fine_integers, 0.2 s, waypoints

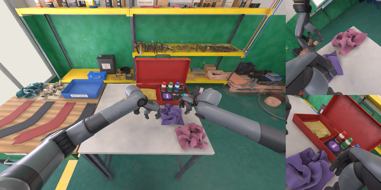R 578 -261 939, 1 0 -100, 98 21 1, 36, tips 17 21 123, 26 73 124, 6 73 124, -13 40 67. L 534 -58 919, 0 1 -100, -16 99 1, 40, tips 17 -19 123, 26 -75 124, 6 -75 125, -13 -40 66. Base. Head 0 42. Camera 134 0 1462, 74 0 -67, 0 -100 0
57802,-26118,93912,19694,24320,92,3560,1650,2067,12333,2588,7266,12427,560,7289,12426,-1309,4001,6657,53379,-5788,91903,-2450,31277,124,3997,1693,-1869,12332,2613,-7534,12431,560,-7498,12450,-1311,-4027,6636,0,0,0,12,7341

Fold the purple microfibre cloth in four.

56719,-27530,92693,19376,24578,95,3586,1657,2043,12335,2542,7277,12424,560,7295,12422,-1331,4022,6613,54099,-9299,90486,-1768,31322,125,4018,1699,-1845,12333,2657,-7536,12430,560,-7504,12447,-1325,-4062,6631,-11,0,-4,-7,7337
